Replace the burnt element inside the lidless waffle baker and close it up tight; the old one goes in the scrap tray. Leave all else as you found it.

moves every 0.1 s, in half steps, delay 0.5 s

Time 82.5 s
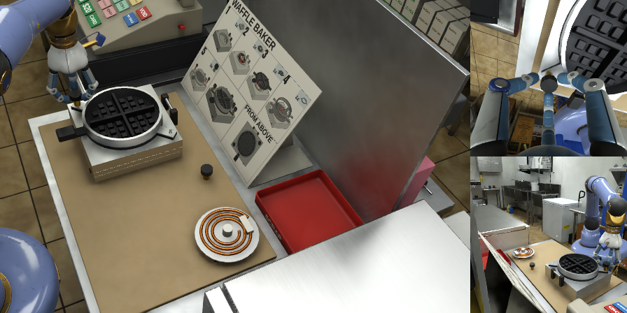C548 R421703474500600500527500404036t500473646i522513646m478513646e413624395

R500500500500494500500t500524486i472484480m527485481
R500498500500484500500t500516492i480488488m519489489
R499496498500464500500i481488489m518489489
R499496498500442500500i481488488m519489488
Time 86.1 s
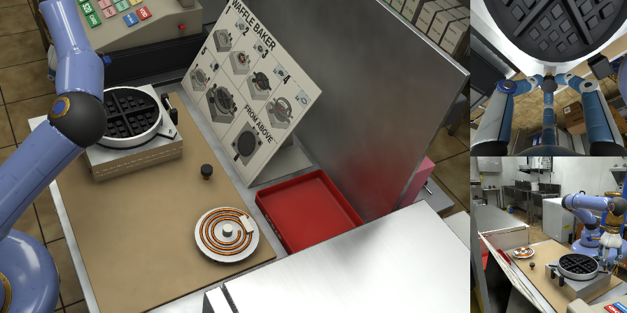C548 R421703474500600500432500426023t500481646i518510646m483510646e447649397

R500498500500516500500t500499500i501501500m499501500
R499498498500554500500t500499499i501501499m498501499
R499500498500592500500t500495499i503502499m495502499
R500500500500610500500t500493499i504503499m495502500e483474493
R500500500500614500500t500494500i503502500m497502501
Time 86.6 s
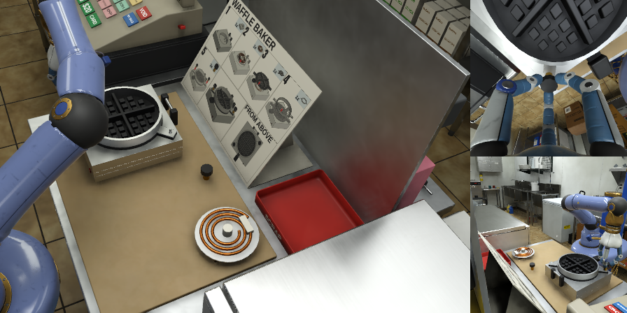C548 R421703474500600500431500427026t500480647i519510647m482510646e447650398

R500498500500614500500t500498501
R499498498501614502500e478474493
R500498500501614502500
R502500499500614500500
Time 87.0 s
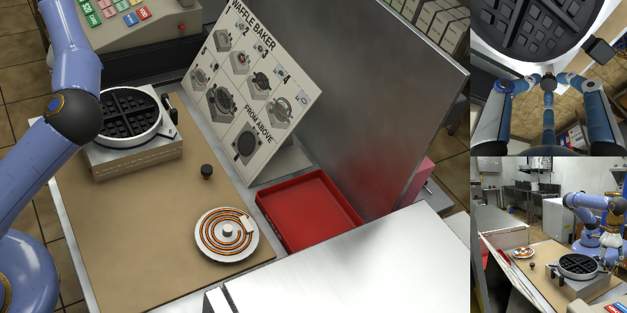C548 R421703474500600500409500458031t500477646i521511646m480512646e445646397

R500498500500614500500e475474496
R500498500500614500500
R502500499500616500500
R500500500500616500500e473480497
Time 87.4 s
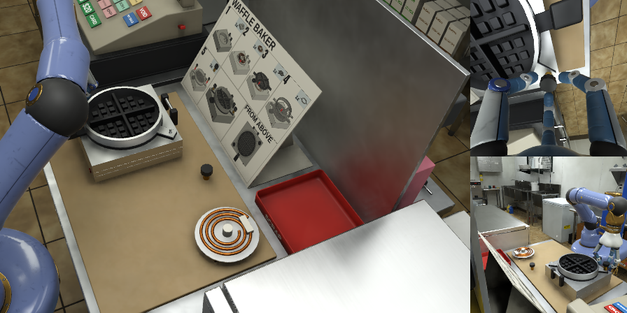C548 R421703474500600500409500542039t500472647i524513646m477514646e440641395

R500498500500614500500
R502500499500612500500
R499498498500614500500
R500498500500614500500e476486500
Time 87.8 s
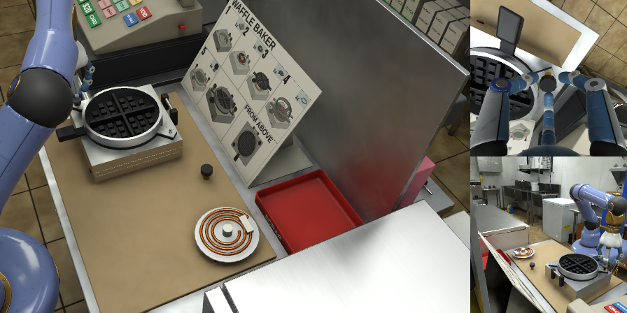C548 R421703474500600500472500596039t500473647i524513646m477514646e434635394

R500500500500614500500
R500500500502614499500
R500498500502614499500
R500498500500614500500e478492501
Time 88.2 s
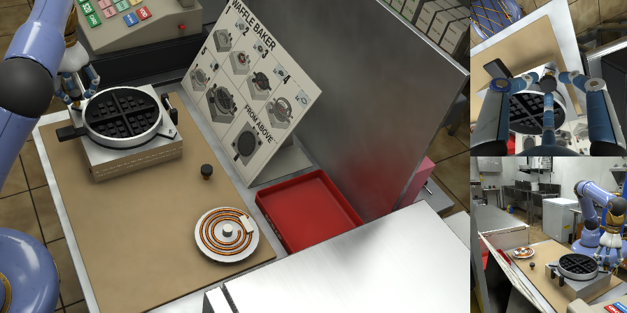C548 R421703474500600500555500583039t500473647i524513646m477514646e428630394

R500500500500614500500
R500500500499614498500
R499498498499614498500
R500498500500606500500
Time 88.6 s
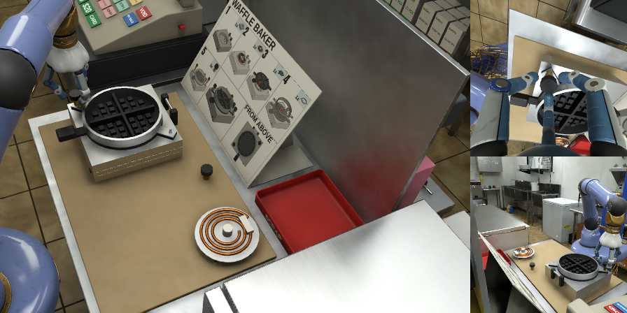C548 R421703474500600500599500512039t500473647i524513646m477514646e422627394

R502500499500566500500
R502500499500524500500
hold
hold
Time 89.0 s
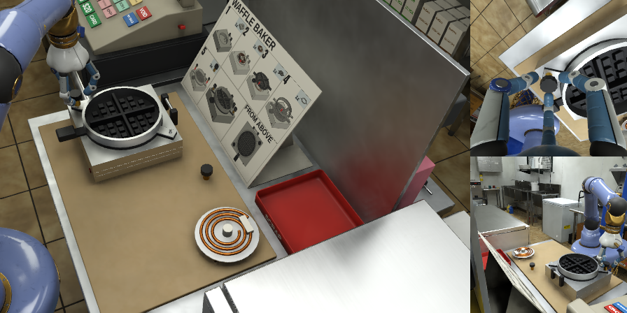C548 R421703474500600500574500433039t500473647i524513646m477514646e416625394

Rt500503500i499500501m502499500
Rt500506500i494497501m504497500
R500498500500498500500i492496500
Rt500506500i495497500m504497500
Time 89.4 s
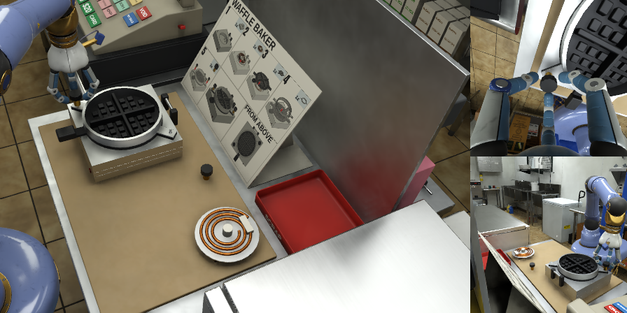C548 R421703474499600500532500405039t500473647i524513646m477514646e413624395

R500500500500498500500t500505500i496498500m504498500e506500498
R499500498500496500500t500502499i498499499m501500500e506500498
R499500498500492500500t500514493i481489489m517490491e503500498
R500500500500482500500t500525486i469482478m529483480e504502499
R500500500500444500500t500528483i465480473m532482475
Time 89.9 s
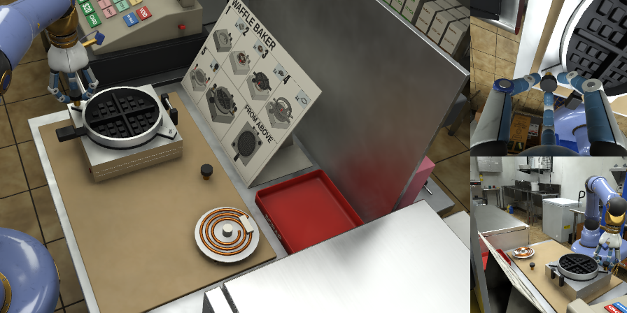C548 R421702474499600500532500405030t500477647i520511647m479512647e413624395

R499498498500406500500t500522488i472483481m526486483
R499498498500390500500t500520489i475483482m525488484
R499498498500386500500t500523487i471480478m529486480e527508496
R502498499501384502500t500527484i467478474m533484476
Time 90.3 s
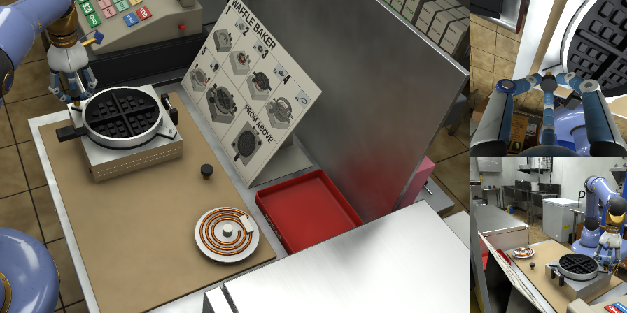C548 R421702474499600500535500406025t500480647i518511647m482510646e414625395

R502498499501384502500t500528483i466477471m535483474
R500498500500384500500
R500498500500386500500e529516499
R500498500500386500500i466478472m534484474
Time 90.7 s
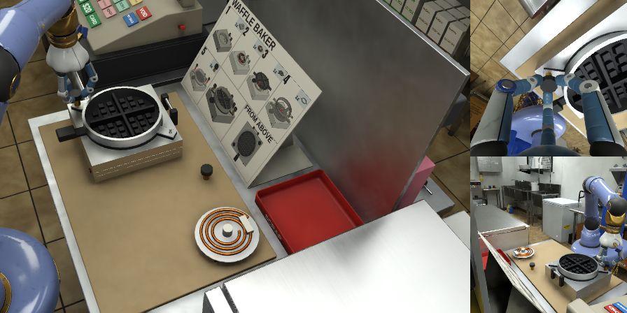C548 R421703474500600500582500443023t500481646i516511646m482509646e417625394

R500498500500384500500
R500498500498384501500
R500498500498386501500e534522503
R500498500500386500500
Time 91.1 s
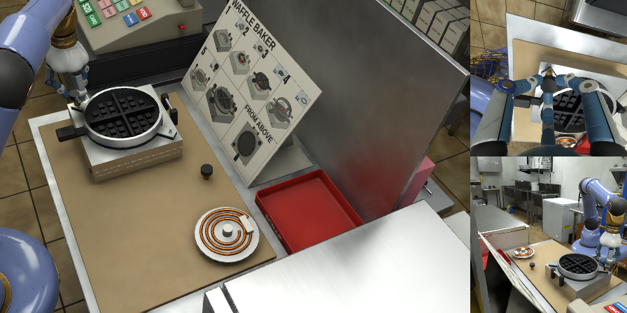C548 R421703474500600500597500526023t500481646i516511646m483509645e422627394

R500498500500384500500i467477472
R498498501500384500500e531526505
R498498501498384501500
R498498501498386501500
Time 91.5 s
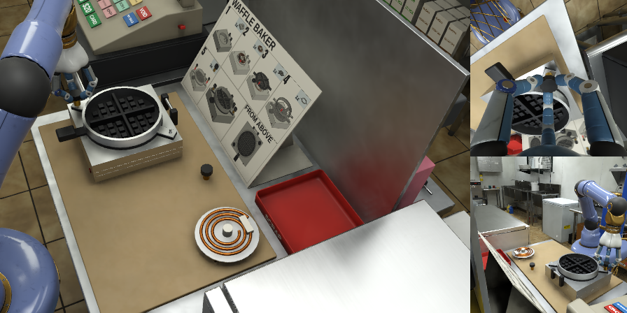C548 R421703474500600500543500590023t500481646i516511646m483509645e428631393

R498498501500386500500e526528506
R499496498500386500500i466477471m535485474
R499498498500386500500
R497498500500386500500e523530508
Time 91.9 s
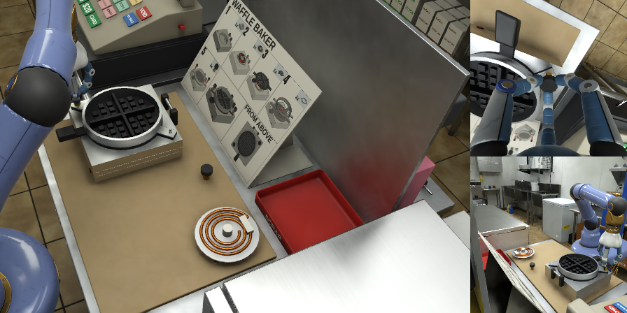C548 R421703474500600500459500591023t500481646i516510646m483509645e436636394

R499498498500384500500
R499498498500384500500
R499498498500392500500e517530510
R499498498500432500500
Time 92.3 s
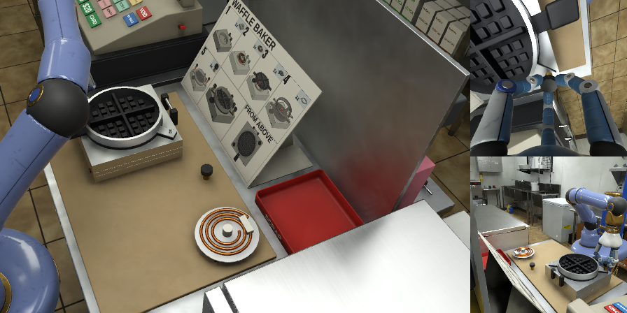C548 R421703474500600500404500528023t500481646i517510646m483509645e441642395

R499498498500476500500
Rt500526484i468478474m532486477
Rt500522488i473481480m527490483
Rt500518491i478484485m522490487
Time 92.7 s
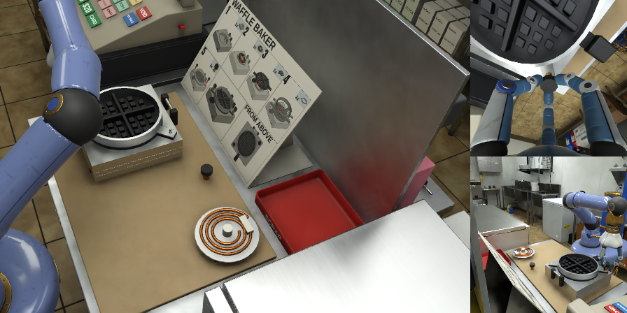C548 R421703474500600500416500445023t500481646i517510646m483509645e446648397

R500498500500502500500t500506497i492494496m508497496
R500498500500504500500t500499500i499500500m499500500
R500498497500508500500t500499500i501500500
R500498497500516500500t500499500i501501500m499501500
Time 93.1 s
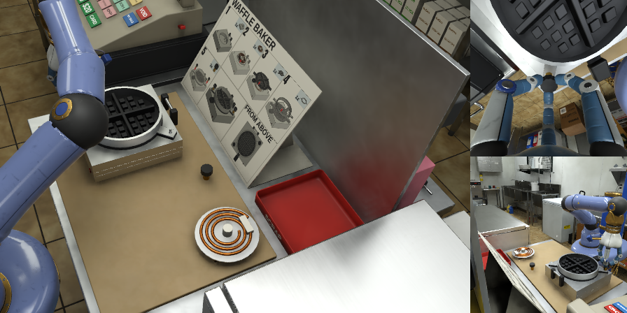C548 R421703474500600500437500423023t500481646i517510646m483509645e447651398

R500498500500554500500t500499500i501501500m499501500
R500500500500594500500t500496500i504503500m496502500e488478494
R500500500500612500500t500495500i504503500m495503501
R500500500500616500500
R499498498500614500500m498501501e479472491
